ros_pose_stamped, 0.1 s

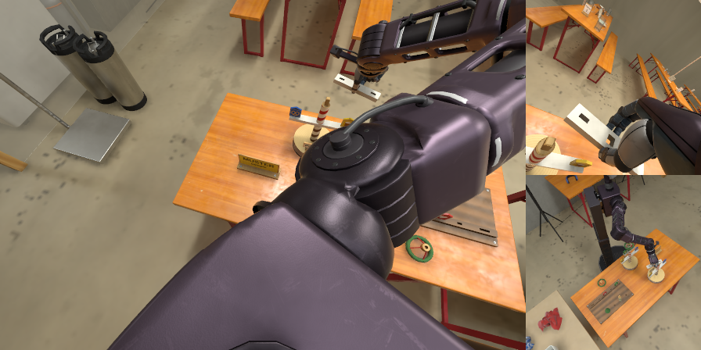R 197 -592 327, 1 0 -100, 7 -100 0, 20, tips 12 23 104, 20 56 105, 6 57 105, -8 36 47, -18 35 43. Base. Head -50 65. Camera 88 -50 778, 27 -32 -91, -77 -64 0
pose: {position: {x: 0.1969, y: -0.5919, z: 0.3270}, orientation: {x: 0.999, y: 0.035, z: 0.004, w: 0.002}}
gripper: {position: 0.0205}
thumb: {thumb_x: 0.0124, thumb_y: 0.0232, thumb_z: 0.1040}
index: {index_x: 0.0204, index_y: 0.0560, index_z: 0.1046}
middle: {middle_x: 0.0056, middle_y: 0.0566, middle_z: 0.1048}
ring: {ring_x: -0.0081, ring_y: 0.0359, ring_z: 0.0467}
little: {little_x: -0.0183, little_y: 0.0348, little_z: 0.0429}
base: {forward: 0.0000, left: 0.0000, turn_left: 0.000}
head: {pan: -0.872, tilt: 1.136}

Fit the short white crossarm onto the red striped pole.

pose: {position: {x: 0.2292, y: -0.5758, z: 0.3178}, orientation: {x: 0.992, y: 0.124, z: 0.009, w: 0.003}}
gripper: {position: 0.0054}
thumb: {thumb_x: 0.0150, thumb_y: 0.0459, thumb_z: 0.0960}
index: {index_x: 0.0187, index_y: 0.0442, index_z: 0.1006}
middle: {middle_x: 0.0050, middle_y: 0.0466, middle_z: 0.1008}
ring: {ring_x: -0.0083, ring_y: 0.0352, ring_z: 0.0472}
little: {little_x: -0.0180, little_y: 0.0349, little_z: 0.0429}
head: {pan: -0.871, tilt: 1.135}
